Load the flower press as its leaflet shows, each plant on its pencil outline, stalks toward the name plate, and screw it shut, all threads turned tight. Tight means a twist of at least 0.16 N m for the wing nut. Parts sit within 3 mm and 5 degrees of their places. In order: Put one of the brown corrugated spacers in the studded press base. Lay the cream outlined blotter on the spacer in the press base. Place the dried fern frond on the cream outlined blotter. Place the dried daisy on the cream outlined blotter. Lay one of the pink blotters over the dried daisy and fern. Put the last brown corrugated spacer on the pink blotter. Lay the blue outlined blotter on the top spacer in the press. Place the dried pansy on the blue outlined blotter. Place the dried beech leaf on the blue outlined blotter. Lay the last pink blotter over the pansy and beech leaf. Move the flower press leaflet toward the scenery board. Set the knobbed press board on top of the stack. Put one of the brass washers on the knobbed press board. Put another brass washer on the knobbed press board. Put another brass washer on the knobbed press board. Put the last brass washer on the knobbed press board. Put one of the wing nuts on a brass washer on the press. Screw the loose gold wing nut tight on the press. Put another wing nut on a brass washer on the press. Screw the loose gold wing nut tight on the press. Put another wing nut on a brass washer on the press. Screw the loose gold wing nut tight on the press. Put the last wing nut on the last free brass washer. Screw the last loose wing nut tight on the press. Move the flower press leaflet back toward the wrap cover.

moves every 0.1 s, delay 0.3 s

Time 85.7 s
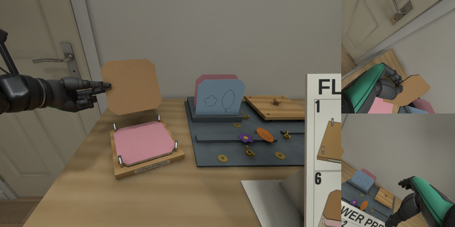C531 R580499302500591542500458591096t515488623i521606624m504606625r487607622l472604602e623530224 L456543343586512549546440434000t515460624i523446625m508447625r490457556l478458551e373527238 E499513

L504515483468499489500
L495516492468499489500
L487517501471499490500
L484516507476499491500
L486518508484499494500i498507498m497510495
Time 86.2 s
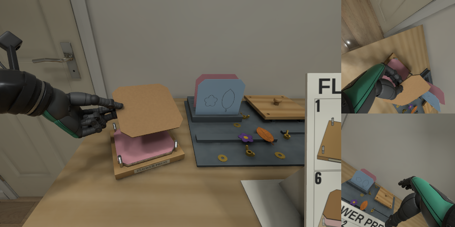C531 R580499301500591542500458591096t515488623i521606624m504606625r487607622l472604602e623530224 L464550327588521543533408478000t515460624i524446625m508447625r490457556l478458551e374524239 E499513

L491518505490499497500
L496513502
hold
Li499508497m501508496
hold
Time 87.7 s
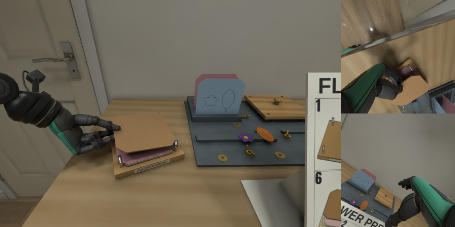C531 R580499301500591542500458591096t515488623i521606624m504606625r487607622l472604602e623530224 L460567329588528538529404503000t515460624i524447625m507447625r490457556l478458551e375525243 E499513

hold
hold
L500498499498500500500
L500497499496499500500
L501498499495499500500
L501500499496500500500
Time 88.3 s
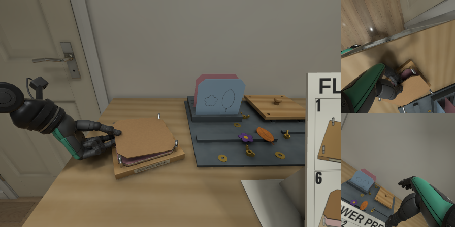C531 R580499301500591542500458591096t515488623i521606624m504606625r487607622l472604602e623530224 L460569329588528538529404504000t515460624i524447625m507447625r490457556l478458551e375526244 E499513

hold
L500501500
L500500500
hold
hold
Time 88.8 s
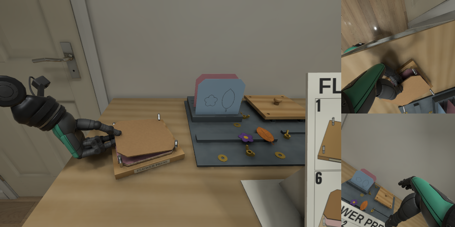C531 R580499301500591542500458591096t515488623i521606624m504606625r487607622l472604602e623530224 L460569329588531537529405509000t515460624i524447625m507447625r490457556l478458551e376525245 E499513

Lt500491497i499504499m499505498
Lt501500500i500501500m500501500
Lt500501500i500499500m500499500
Lt500501500i500498500m500498500
Lt500501499i500497499m500497499
Lt500502500i500497500
Li500498500m500498500
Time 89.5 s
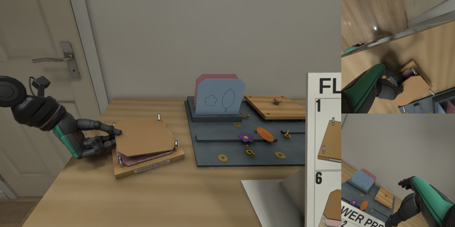C531 R580499301500591542500458591096t515488623i521606624m504606625r487607622l472604602e623530224 L460569329588531537529405509001t516462624i524446625m507446625r490457556l478458551e376525245 E499513

Lt499500500
L498500499
L495501498t500499500
L492502497
L491502496m500499500
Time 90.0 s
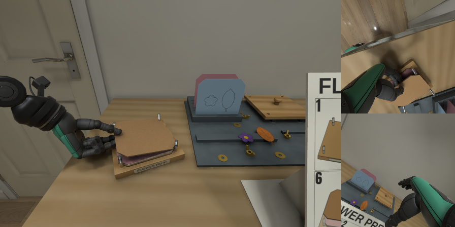C531 R580499301500591542500458591096t515488623i521606624m504606625r487607622l472604602e623530224 L460569329588531537529405509005t515463624i524443625m507444625r490457556l478458551e376525245 E499513

L490500495t500501500r500500503l500501501
L490498495r500500504l501502505
L488492495t500502500i499499500r500501504l500501504
L487483495m499499500r500503506l501501506
L488477495
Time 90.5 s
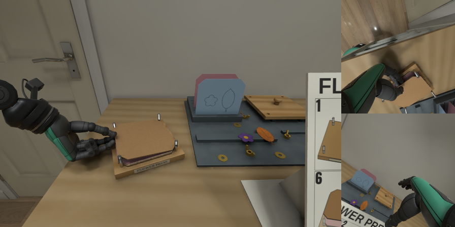C531 R580499301500591542500458591096t515488623i521606624m504606625r487607622l472604602e623530224 L456570327588530537529405509006t515463624i524443625m507442625r490457557l478459551e374527241 E499513

L493475497l501501504
L497480498r500500502l500500502
L499489499r500500502
L500497500l500500501
hold
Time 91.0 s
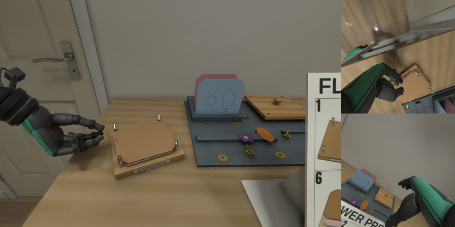C531 R580499301500591542500458591096t515488623i521606624m504606625r487607622l472604602e623530224 L451561325588530537529405509008t515465624i523442625m506441625r490460564l479461558e372527237 E499513

hold
L507497505506501501500i500499500
L514493510512503501500t500496499i500501499m500502499r500500499l500500499e503493504
L523490516519506502500t500499500i500501500m500501500r499500500l501500500
L528488520523507502500t500496499i500502500m500502500r500500499l500500499
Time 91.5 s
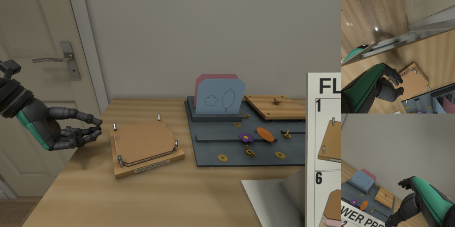C531 R580499301500591542500458591096t515488623i521606624m504606625r487607622l472604602e623530224 L451559325588530537529405509008t515465624i523442625m506441625r490460566l479461560e373527238 E499513

L532489524526508502500t501492497i499504499m500503498r500499498l500500498
L534489526528509502500t501487496i499506498m500506497r500500497l500500497
L535491527530509502500t500504502i501499501m500499501r500500501l500500501
L536492527530509502500t499508503e514493523
L536494527530509502500i501497501m500496502l500500502e518492526
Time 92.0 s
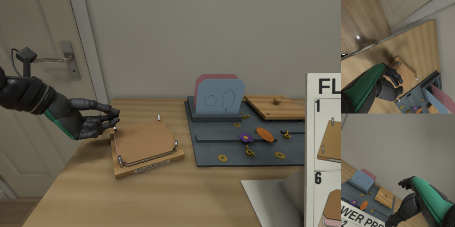C531 R580499301500591542500458591096t515488623i521606624m504606625r487607622l472604602e623530224 L464554335591520536531409471000t516458622i523445624m506444624r490460564l479461558e376524245 E499513

L535494527530509502500e520495528
Re500501502 L536498527529509502500e519513531
L536497527529509501500e516536532
L535500527530509501500e518555533
L533500528530509501500e522563530
